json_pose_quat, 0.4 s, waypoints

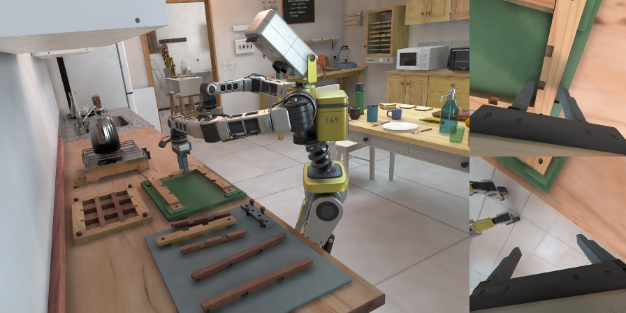R 471 -200 150, 0 0 -100, 100 -9 0, 110. L 561 9 47, -1 0 -100, 64 -77 -1, 52. Base. Camera 4 1318 544, 23 -92 -32, -97 -21 -10
{"right": {"position": [0.471, -0.200, 0.150], "rotation": [0.001, 0.738, 0.675, 0.001], "gripper": 0.110}, "left": {"position": [0.561, 0.009, 0.047], "rotation": [0.003, -0.940, -0.340, 0.002], "gripper": 0.052}, "base": [0.000, 0.000, 0.000]}

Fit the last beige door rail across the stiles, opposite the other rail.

{"right": {"position": [0.471, -0.199, 0.149]}, "left": {"position": [0.545, 0.037, 0.097], "rotation": [-0.001, -0.939, -0.344, 0.000], "gripper": 0.055}}
